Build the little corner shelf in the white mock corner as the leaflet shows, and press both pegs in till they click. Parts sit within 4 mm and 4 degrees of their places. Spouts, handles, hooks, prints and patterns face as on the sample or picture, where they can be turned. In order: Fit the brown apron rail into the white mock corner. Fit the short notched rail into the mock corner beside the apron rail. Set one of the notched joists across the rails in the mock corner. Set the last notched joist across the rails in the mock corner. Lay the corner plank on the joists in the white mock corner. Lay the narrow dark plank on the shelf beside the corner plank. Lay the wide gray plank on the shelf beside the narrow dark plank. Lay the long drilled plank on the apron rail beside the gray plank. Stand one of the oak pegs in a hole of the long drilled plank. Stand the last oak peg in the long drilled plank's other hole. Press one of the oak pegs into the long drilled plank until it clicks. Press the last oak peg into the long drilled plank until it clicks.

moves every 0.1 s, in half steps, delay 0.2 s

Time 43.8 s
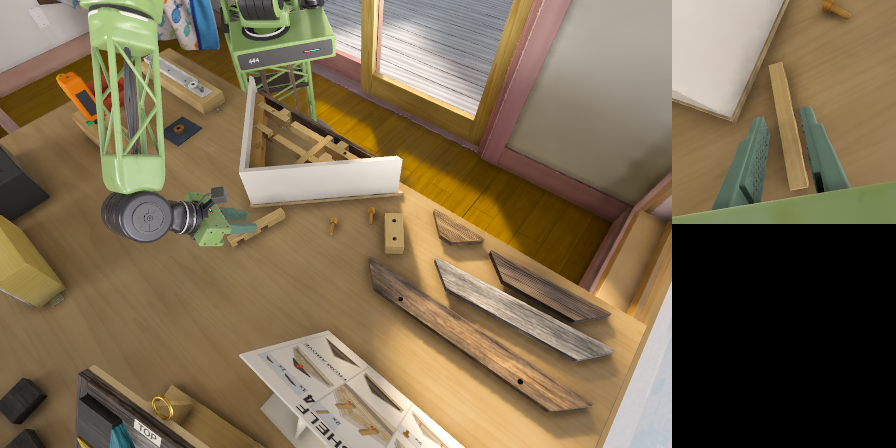C556 R446670367559570540556500417032e416552431

R500522500
R500512500
R500504500
R500500500498500501476
R500500500
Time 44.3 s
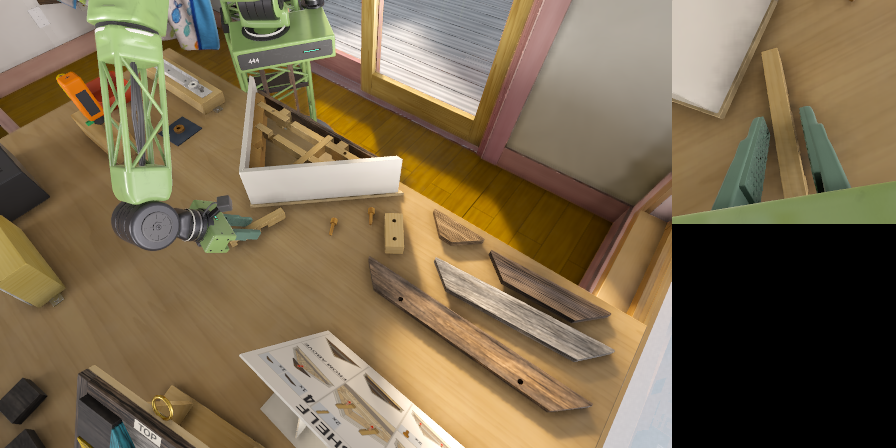C556 R447675367559570540556500417032e417555429

hold
hold
hold
hold
hold
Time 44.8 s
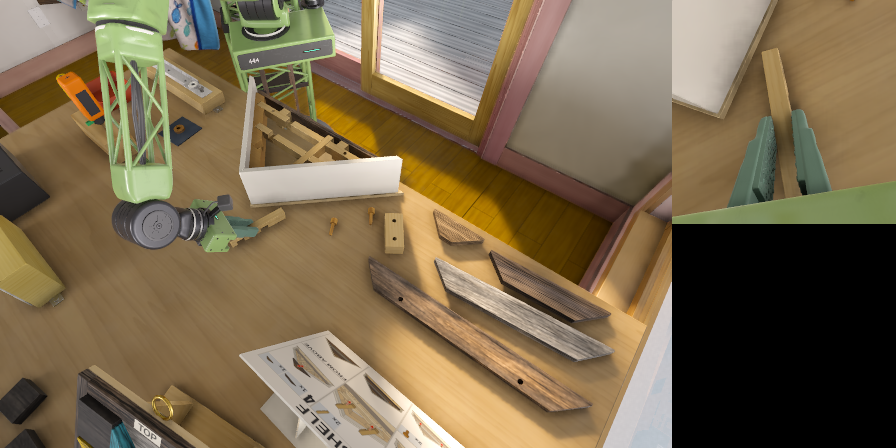C556 R447675367558571540556500417017e417555429

hold
R500482500500502500500
R500462497497506503500
R500448494494522505500
R501444492495538510500
R499438490495548512500
R501438489495552512500
R499438490495554510500
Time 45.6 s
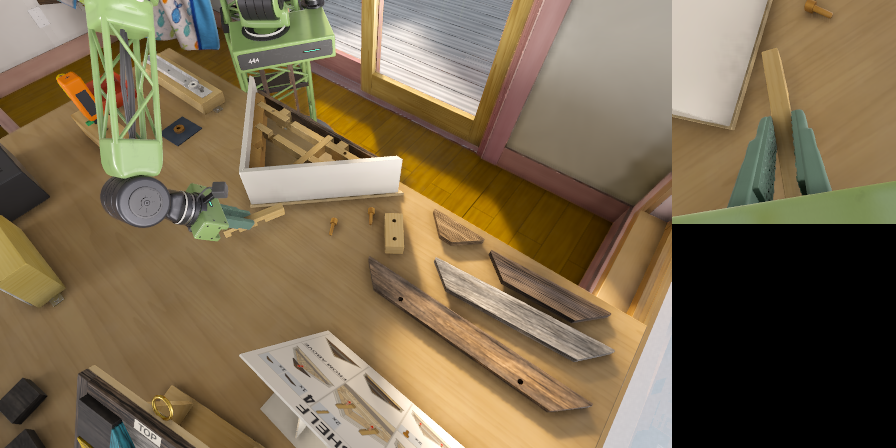C556 R447665366561574528542499409017e416544436

R499440493495554510500
R500446500498554507500
R504452507501556507500
R504462517502556506500
R508466528504554505500
